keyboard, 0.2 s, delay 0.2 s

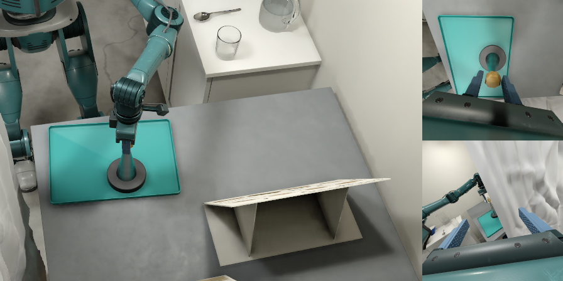R -557 1240 959, 97 7 -24, -25 17 -95, 110. L -48 1351 902, 0 100 0, -5 0 -100, 41. Base. Camera 1530, 10 82 56, 99 -13 0

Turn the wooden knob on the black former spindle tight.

L> q16
